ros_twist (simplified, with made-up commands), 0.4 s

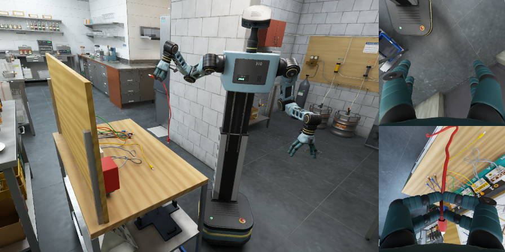R 75 -556 1283, 7 -35 -93, 99 -11 12, 0, tips 19 -6 108, 19 7 109, -19 9 109, -19 -9 109. L 270 339 953, 0 0 -100, 0 100 0, 112, tips 19 66 131, 19 -66 131, -19 -66 131, -19 66 131. Base. Camera 1360 -298 1540, -92 -3 -39, -6 100 5

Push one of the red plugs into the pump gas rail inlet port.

right_twist: {linear: {x: 0.000, y: 0.000, z: 0.000}, angular: {x: 0.00, y: 0.00, z: 0.00}}
right_gripper: {position: 0.000}
right_thumb: {thumb_x: 0.000, thumb_y: 0.000, thumb_z: 0.000}
right_index: {index_x: 0.000, index_y: 0.000, index_z: 0.000}
right_middle: {middle_x: 0.000, middle_y: 0.000, middle_z: 0.000}
right_ring: {ring_x: 0.000, ring_y: 0.000, ring_z: 0.000}
left_twist: {linear: {x: 0.000, y: 0.000, z: 0.000}, angular: {x: 0.00, y: 0.00, z: 0.00}}
left_gripper: {position: 0.112}
left_thumb: {thumb_x: 0.000, thumb_y: 0.000, thumb_z: 0.000}
left_index: {index_x: 0.000, index_y: 0.000, index_z: 0.000}
left_middle: {middle_x: 0.000, middle_y: 0.000, middle_z: 0.000}
left_ring: {ring_x: 0.000, ring_y: 0.000, ring_z: 0.000}
cmd_vel: {linear: {x: 0.000, y: 0.000}, angular: {z: 0.000}}
